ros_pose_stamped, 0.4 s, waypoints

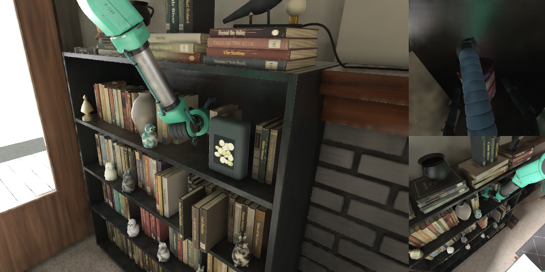R 1016 -50 398, 96 26 -13, 29 -82 49, 128. Camera 162 -711 715, 71 61 -36, 65 -76 1
pose: {position: {x: 1.0160, y: -0.0495, z: 0.3981}, orientation: {x: 0.694, y: 0.288, z: 0.655, w: 0.085}}
gripper: {position: 0.1277}

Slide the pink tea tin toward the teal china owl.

pose: {position: {x: 1.0399, y: -0.0430, z: 0.3980}, orientation: {x: 0.694, y: 0.287, z: 0.655, w: 0.085}}
